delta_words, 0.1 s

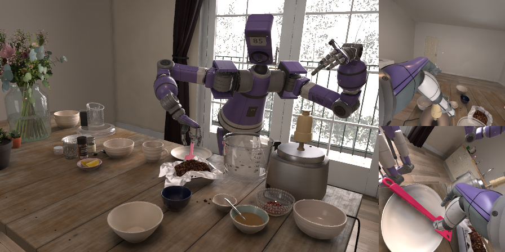R 25 466 1330, 2 97 -26, 100 -3 -4, 29, tips 15 16 124, 15 76 126, 7 44 74, -10 40 66. L 492 85 1146, -79 59 -16, 13 41 90, 96, tips 15 12 123, 21 -106 124, 4 -106 125, -13 -107 122. Camera 539, 1 28 96, 100 -3 0

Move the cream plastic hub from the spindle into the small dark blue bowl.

R right 8 up 48 near 6 tipaway 1 cw 2 tipright 2t500500500i500500500m500500500r500500499 L right 0
